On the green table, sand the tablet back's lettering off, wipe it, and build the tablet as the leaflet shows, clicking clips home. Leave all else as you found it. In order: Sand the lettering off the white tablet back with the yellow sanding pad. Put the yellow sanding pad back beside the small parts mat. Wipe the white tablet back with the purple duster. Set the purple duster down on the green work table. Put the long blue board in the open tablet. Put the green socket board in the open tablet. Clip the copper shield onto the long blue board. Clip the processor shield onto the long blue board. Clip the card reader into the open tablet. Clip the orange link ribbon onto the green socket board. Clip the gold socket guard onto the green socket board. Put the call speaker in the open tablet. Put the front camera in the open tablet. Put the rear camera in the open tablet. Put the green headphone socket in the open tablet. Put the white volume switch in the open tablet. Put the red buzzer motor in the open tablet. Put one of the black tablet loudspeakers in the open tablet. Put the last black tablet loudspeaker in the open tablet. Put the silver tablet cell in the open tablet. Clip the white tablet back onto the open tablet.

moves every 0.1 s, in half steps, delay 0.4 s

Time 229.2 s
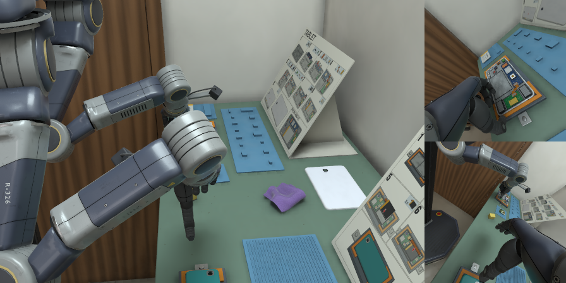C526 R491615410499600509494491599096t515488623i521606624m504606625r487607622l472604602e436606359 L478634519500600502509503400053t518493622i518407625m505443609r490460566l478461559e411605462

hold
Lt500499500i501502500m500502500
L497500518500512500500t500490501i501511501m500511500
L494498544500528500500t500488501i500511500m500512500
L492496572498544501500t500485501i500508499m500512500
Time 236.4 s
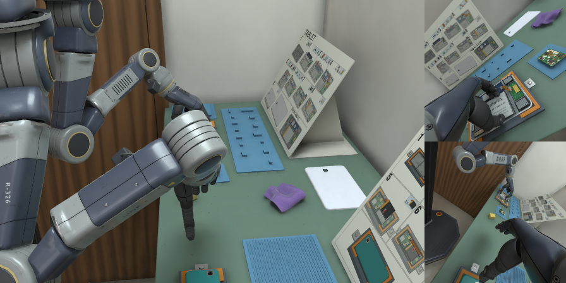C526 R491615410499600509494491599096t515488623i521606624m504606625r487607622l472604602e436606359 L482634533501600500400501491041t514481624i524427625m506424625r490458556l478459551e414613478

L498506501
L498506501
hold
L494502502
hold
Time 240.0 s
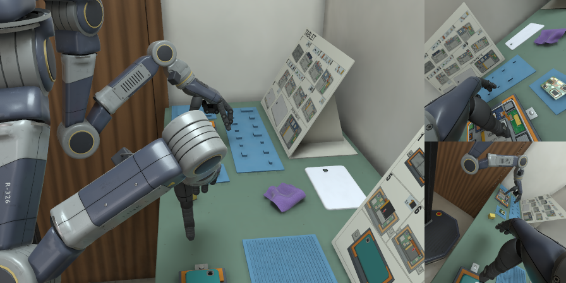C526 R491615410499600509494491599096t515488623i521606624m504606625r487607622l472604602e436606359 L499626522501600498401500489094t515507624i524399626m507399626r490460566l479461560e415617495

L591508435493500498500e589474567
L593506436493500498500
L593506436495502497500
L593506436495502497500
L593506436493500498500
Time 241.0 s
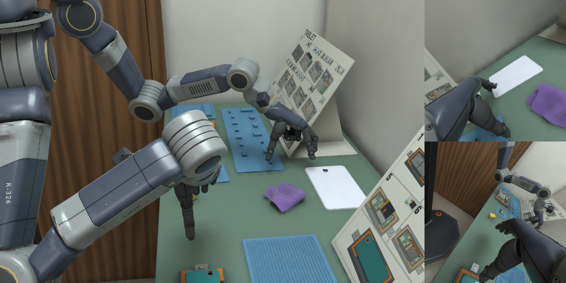C526 R491615410499600509494491599096t515488623i521606624m504606625r487607622l472604602e436607359 L550630487501599489400500491094t515508624i524399626m507399626r490460566l479461560e458606526

L523500484
hold
hold
hold
hold
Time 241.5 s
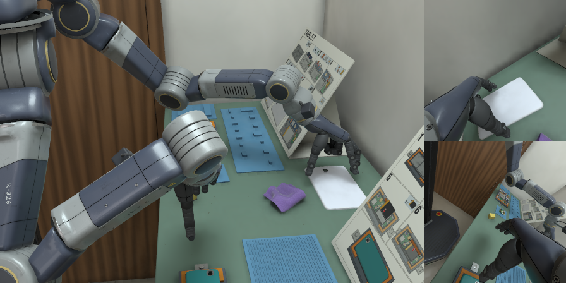C526 R491615410499600509494491599096t515488623i521606624m504606625r487607622l472604602e436607359 L571632472502599485400501492094t515508624i524399626m507399626r490460566l479461560e476594518

hold
L498500504
hold
hold
hold
L503518497
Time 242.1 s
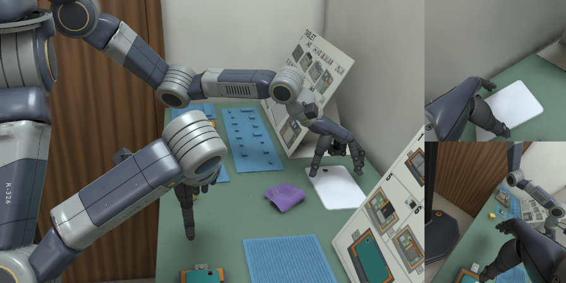C526 R491615410499600509494491599096t515488623i521606624m504606625r487607622l472604602e436607359 L572632472503599484400501492094t515508624i524399626m507399626r490460566l479461560e476594518

L507538496500498500500
L506538498
L500526500
L497512500
hold
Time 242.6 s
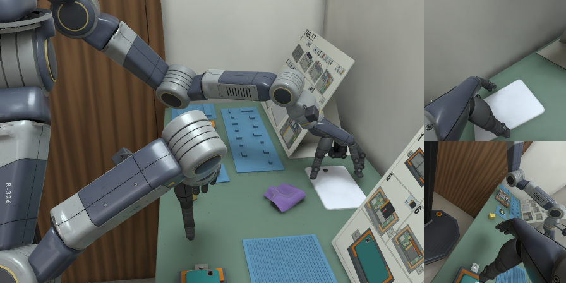C526 R491615410499600509494491599096t515488623i521606624m504606625r487607622l472604602e436607359 L573635472502599484400501491094t515508624i524399626m507399626r490460566l479461560e476594517

hold
hold
Lt500491500i500505499
Lt500489500i500509499
Li500509499
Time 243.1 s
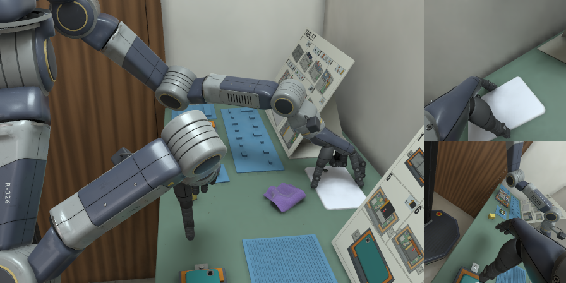C526 R490615410499600509494491599096t515488623i521606624m504606625r487607622l472604602e436607359 L573640472503599484400501491094t515508624i524399626m507398625r490460566l479461560e476594515

Lt500498501i500496500m500503500r500500499
Lt500496502i500495501m500505500r500500498l500500498
Lt500495502i500497501m500510500r500500497
Lt500490500i499506500r500500497l500500497
Lt500489500m499508500r500500497
L497494503t500488500i500505500m499508501r500500497l501499498
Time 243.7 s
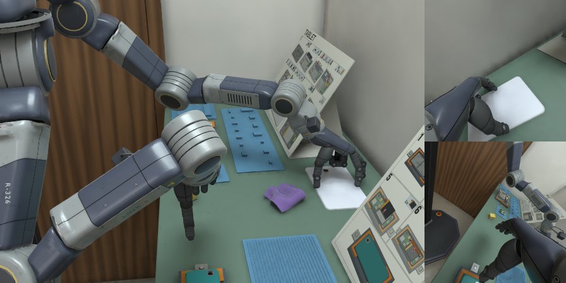C526 R490615410499600509494491599096t515488623i521606624m504606625r487607622l472604602e436607359 L573640471503599484400501491086t515502625i524404626m507398625r490460566l479461560e476594515

L497472503t500486501r500500497l501499498
L498450501t500486501m500510501r500500497l501499498
L496440501i500501500m500511500l500500498
L481446502r500499497l500500498
L464458507
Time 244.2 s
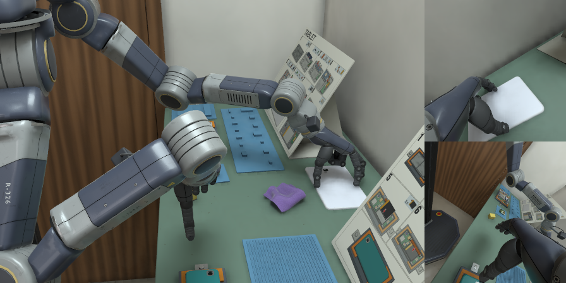C526 R491615410499600509494491599096t515488623i521606624m504606625r487607622l472604602e436607359 L573639472502599484400501491080t515500625i523409626m506400625r490460561l479460556e476594516

L438474510l500499498
L408488514e445542530
L390494524r500499499e427552532
L387498533e415554523
L396500550
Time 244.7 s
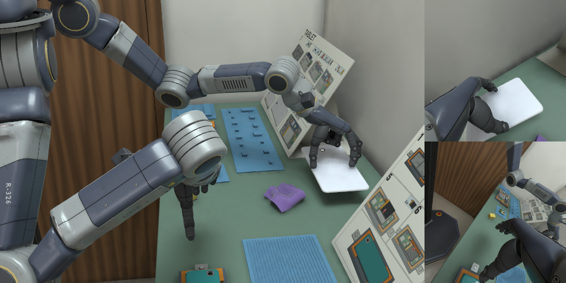C526 R491615410499600509494491599096t515488623i521606624m504606625r487607622l472604602e436607359 L568626472503599484400502491079t516499625i524411626m506399625r490459558l479460553e476594518

L408500571r499499499
L414500584
L416500587
L416500587
L416500587
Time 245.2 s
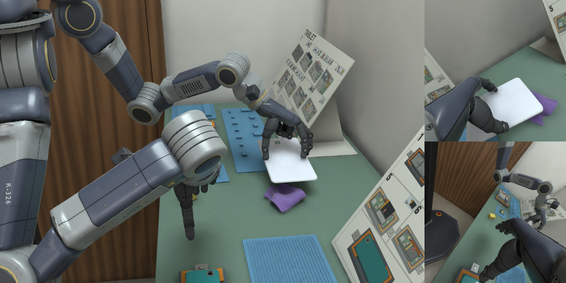C526 R490615410499600509494491599096t515488623i521606624m504606625r487607622l472604602e436607358 L540624482504599484400502490079t516499625i524411626m506399625r490459557l478459551e455608525

L416500587
L415502586
L416502587
L415500589
L416500587
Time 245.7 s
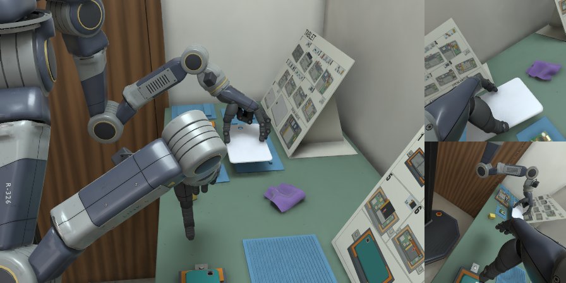C526 R491615410499600509494491599096t515488623i521606624m504606625r487607622l472604602e436607358 L518624505503599484400502490079t516499625i524411626m506399625r490458556l478459551e428617516

L418502586
L431506573
L451516551
L472528529
L488538510
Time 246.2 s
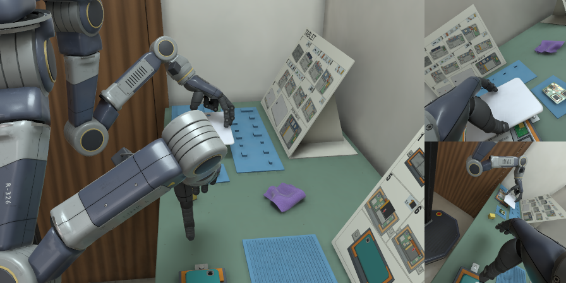C526 R491615410499600509494491599096t515488623i521606624m504606625r487607622l472604602e436607358 L495624528503599484400502490079t516499625i524411626m506399625r490458556l478459551e418618499

L497532503
L498516501
hold
hold
hold
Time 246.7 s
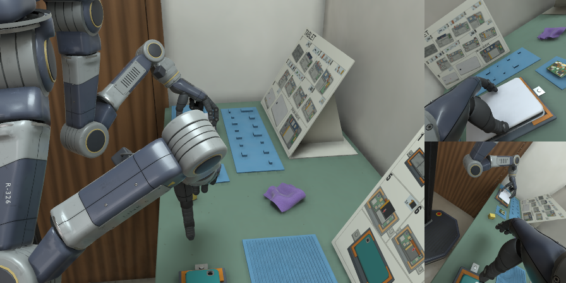C526 R491615410499600509494491599096t515488623i521606624m504606625r487607622l472604602e436607358 L486631538503599484400501491079t516499625i524411626m506399625r490458556l478459551e419618494

L496498498
L493500498500502500500
L494504499
L496508501
L497508500
L498506501
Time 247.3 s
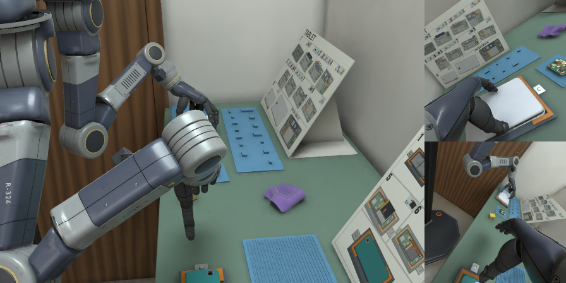C526 R491615410499600509494491599096t515488623i521606624m504606625r487607622l472604602e436607358 L486632538503599484400501491079t516499625i524411626m506399625r490458556l478459551e418618492

L498506501
L498506501
hold
hold
hold
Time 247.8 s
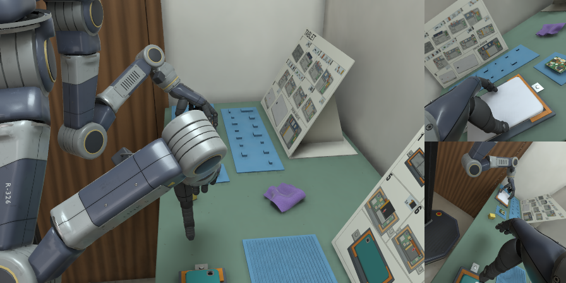C526 R491615410499600509494491599096t515488623i521606624m504606625r487607622l472604602e436607358 L485634538502599484400501492079t516499625i524411626m506399625r490458556l478459551e418617491

hold
L497510500500498500500
L497518500
L497528500
L497534500
L497534500
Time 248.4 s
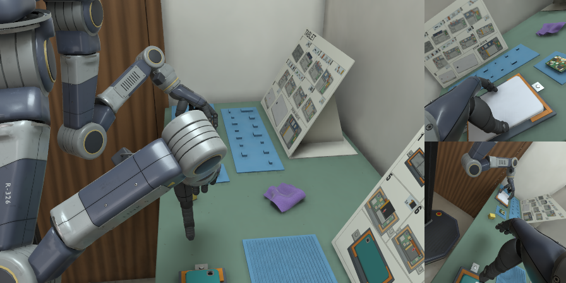C526 R491615410499600509494491599096t515488623i521606624m504606625r487607622l472604602e436607358 L485634538503599484400501492079t516499625i524411626m506399625r490458556l478459551e418617491

hold
L500534500
hold
L499532498r500499500
L497518500t499493501i500497500m499509501r500500501l500500501
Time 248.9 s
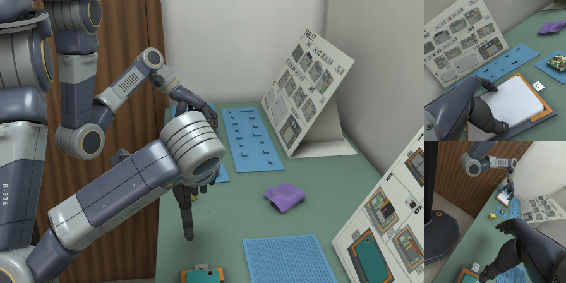C526 R490615410499600509494491599096t515488623i521606624m504606625r487607622l472604602e436606359 L485635538504599486400503491079t516499625i524410626m507399625r490458556l478459551e418617489

L498506501t499502501i500492500m499503501r500501506l501503503
L498502501t499509500i500489500m500500501l500501504
L497500500t499510498i500491499r500501504l500501504
L494492499t499511497m499498500r500502504
L494482499500500497500t499508498m499498500
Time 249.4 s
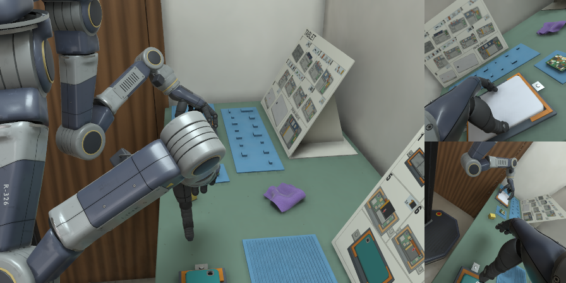C526 R490615410499600509494491599096t515488623i521606624m504606625r487607622l472604602e436607358 L485635538503599485400502491080t516499625i524409626m507398625r490458557l478459552e418617490

L497460500504500492500t500503500r500500502l501500502
L493442498508498488500t500499501r500499502
L477434491512498483500e506492466
L458434480512498477500l500500502e510484434
L437434471514498473500
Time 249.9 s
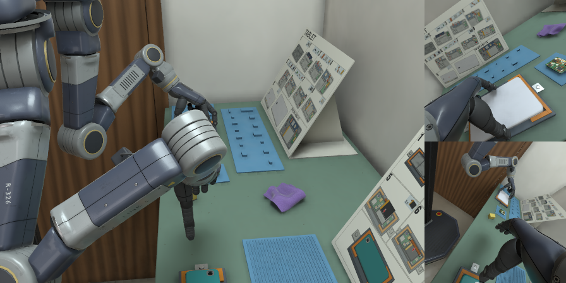C526 R491615410499600509494491599096t515488623i521606624m504606625r487607622l472604602e436607358 L485632538504599485400503491096t515511623i524402627m506398625r490461564l478461557e418617491

L428438466515498472500
L440452472513498479500
L456468482509498485500e512474451
L475484492504500492500e501488479
hold
